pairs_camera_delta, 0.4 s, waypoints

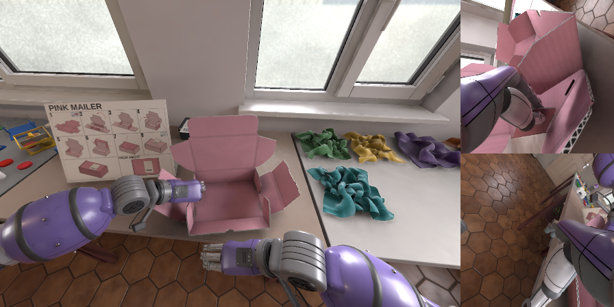R 16 291 418, -1 52 86, -100 -1 0, 96, tips 15 -37 106, 21 130 107, 4 130 108, -13 131 105. L -122 135 541, 1 14 99, -100 2 1, 0, tips 14 -37 124, 20 -50 125, 2 -49 124, -12 -48 121. Base. Head 0 43. Camera 1307, 0 -73 -68

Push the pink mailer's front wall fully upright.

R: position x=-1 y=-31 z=+11 rotation rx=+2.0 ry=+0.0 rz=+0.0 thumb thumb_x=+0 thumb_y=+0 thumb_z=+0 index index_x=+0 index_y=-1 index_z=+0 middle middle_x=+0 middle_y=+0 middle_z=+0 ring ring_x=+0 ring_y=+0 ring_z=+0 | L: position x=-1 y=+4 z=+4 rotation rx=-0.9 ry=-0.3 rz=-0.2 thumb thumb_x=+9 thumb_y=-32 thumb_z=-16 index index_x=-1 index_y=+18 index_z=-9 middle middle_x=+2 middle_y=+8 middle_z=-4 ring ring_x=+1 ring_y=+4 ring_z=-2 | base forward=+0 left=+0 turn_left=+0.0
